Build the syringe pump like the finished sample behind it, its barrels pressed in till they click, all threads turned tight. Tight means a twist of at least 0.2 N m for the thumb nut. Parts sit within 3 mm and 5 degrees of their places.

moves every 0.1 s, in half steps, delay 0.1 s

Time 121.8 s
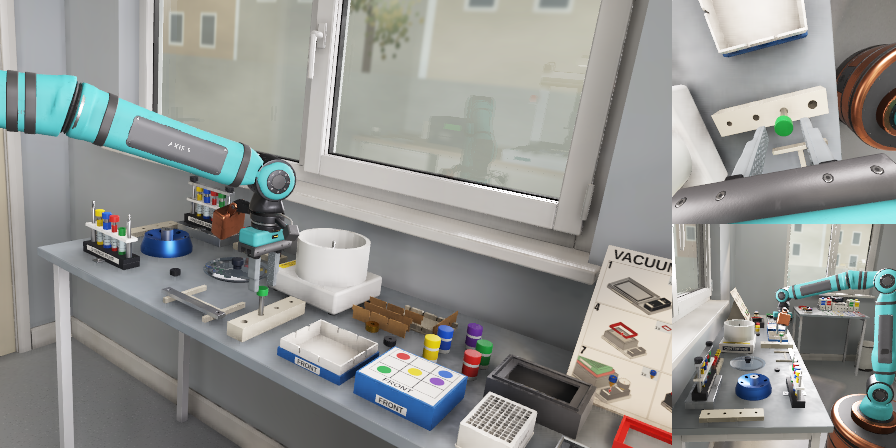C516 R478616516500600500442500419043

R497508500
hold
hold
R499498498500500500460
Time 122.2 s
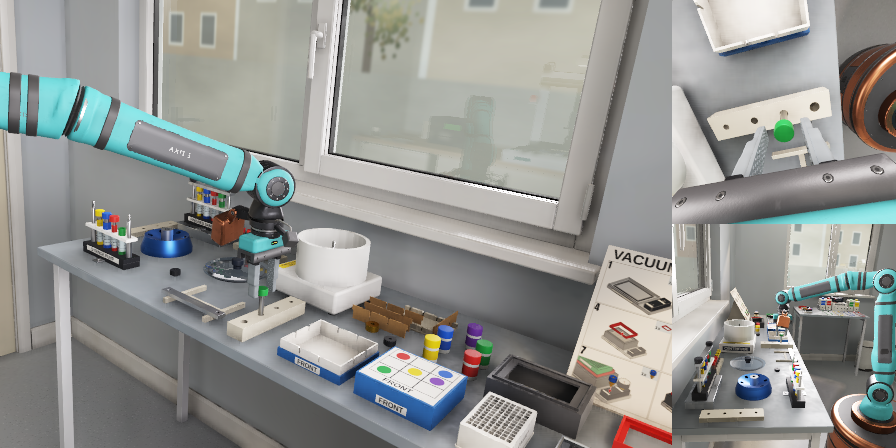C516 R478618516500600500442500419043

R499496498500500500460
R499496498500500500472
hold
R497498500
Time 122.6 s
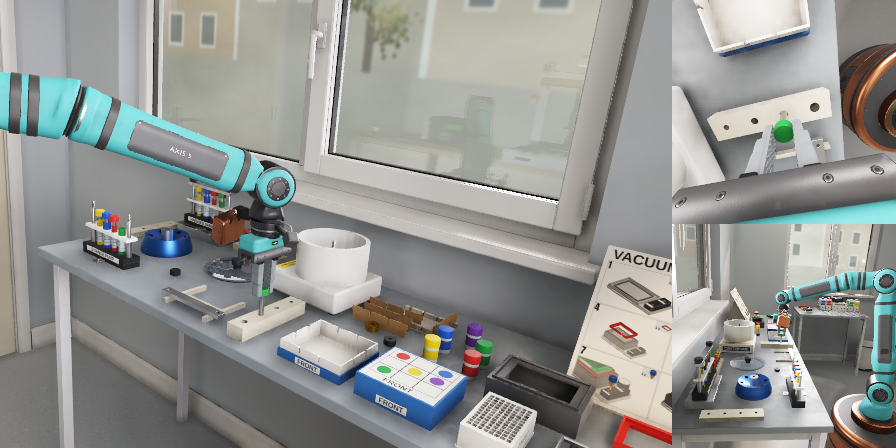C516 R478618516500600500442500419023

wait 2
R497488500
R497474500
R497450500
R496426501
R489396505
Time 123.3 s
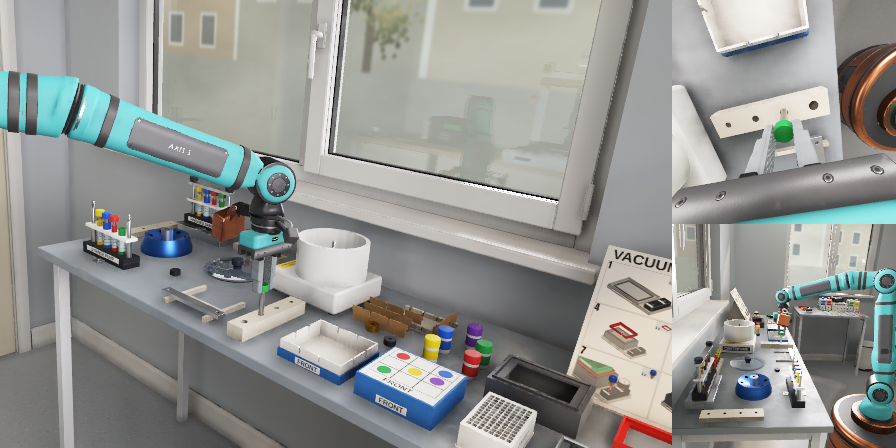C516 R478615516500600500442500419023

R475376513
R455366527
R434372542
R413388560
